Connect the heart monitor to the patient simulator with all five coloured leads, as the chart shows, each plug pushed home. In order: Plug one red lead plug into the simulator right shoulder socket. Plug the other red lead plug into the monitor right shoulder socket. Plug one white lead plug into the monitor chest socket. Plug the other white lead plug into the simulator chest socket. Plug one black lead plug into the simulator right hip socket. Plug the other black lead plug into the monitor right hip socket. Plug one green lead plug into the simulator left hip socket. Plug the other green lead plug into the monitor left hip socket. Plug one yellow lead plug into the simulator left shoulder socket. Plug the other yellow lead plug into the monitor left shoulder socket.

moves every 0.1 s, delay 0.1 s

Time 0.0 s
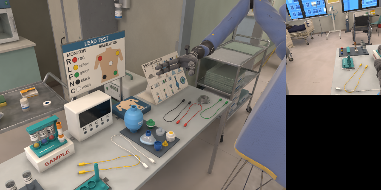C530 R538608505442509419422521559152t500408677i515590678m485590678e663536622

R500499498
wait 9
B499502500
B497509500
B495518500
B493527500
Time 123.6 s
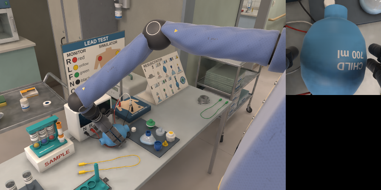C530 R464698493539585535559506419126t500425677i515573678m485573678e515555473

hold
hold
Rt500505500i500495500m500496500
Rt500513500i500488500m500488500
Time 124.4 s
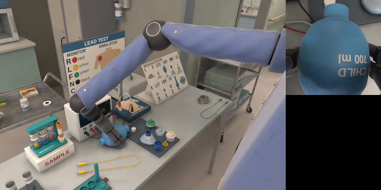C530 R465700494539585535559507420103t500436677i515561678m485562678e515556473

Rt500510501i500489500m500490500
Rt500523500i500480500m500481500
Rt500528499i500479499m500479499
Rt500528498i500474498m500475498
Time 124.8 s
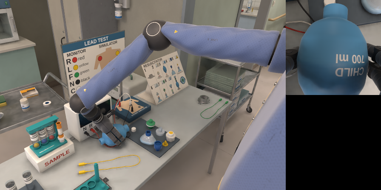C530 R465700494538585535559507420099t500437677i515558678m485559678e515556473

Rt500530497i500474498m500475498
Ri500474497m500475497
Rt500526497i500477497m500478497
Rt500520498i500481498m500482498
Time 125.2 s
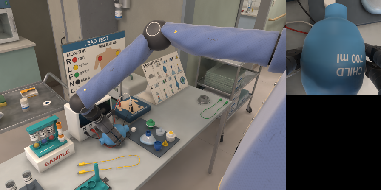C530 R465700494539585535559507420087t500444677i515553678m485553678e515556473

Rt500513499i500486499m500488499
R501497498t500505501i500492500m500494500
R501493499500500501500t500499501i500497500m500499500
R500488499500500502500t500497501i500499500m500501500
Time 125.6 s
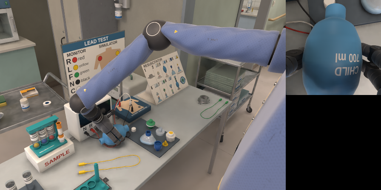C530 R465699494538585535559507420083t500444677i515550678m485550678e515555473

R501482499500500502500t500497500i500501500m500502500
R502479496500501503500t500503500i500496500m500497500
R504479493500502504500t500503499
R506481490500502505500t500502500m500496500
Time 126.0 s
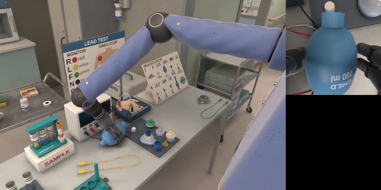C530 R465693493535587535558510419086t500442677i515549678m485552678e517549477

R508485487500501506500i500498500m500497500
R507488488500501506500t500501500i500499500
R505493491m500498500
hold
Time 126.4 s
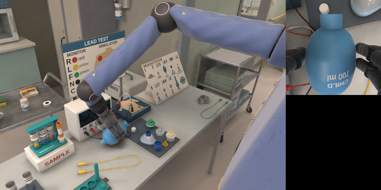C530 R468687488528589535556515418086t500441677i515548678m485552678e522540483

hold
hold
R503499496499500502500t500502500
R507500494498500504500
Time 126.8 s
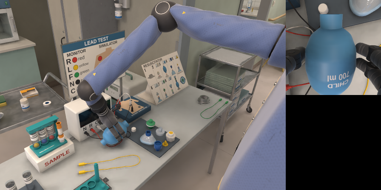C530 R468687488528589535556514418087t500440677i515548678m485552678e523540484

R510500493497500505500
R512501492496500505500
R512501491495500506500e516495521
R511501490495501506500
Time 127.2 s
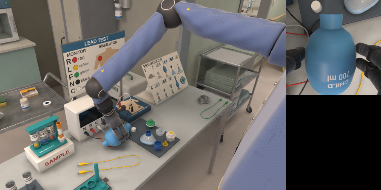C530 R472688485521593531555515418087t500440677i515548678m485552678e528538491

R510502492496501506500t500502500i500499500
R510504492496500505500
R507506493497500504500
R504508496
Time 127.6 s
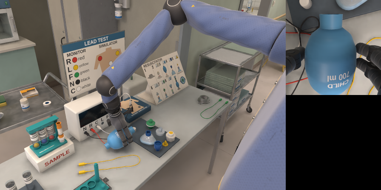C530 R476690481514596525553515416088t500440677i515548678m485552678e535536499

R501508497499500501500e503512505
R500506498t500502500m500498500e504513506
Rt500501500i500499500m500499500e503511505
Rt500499500i500501500m500501500
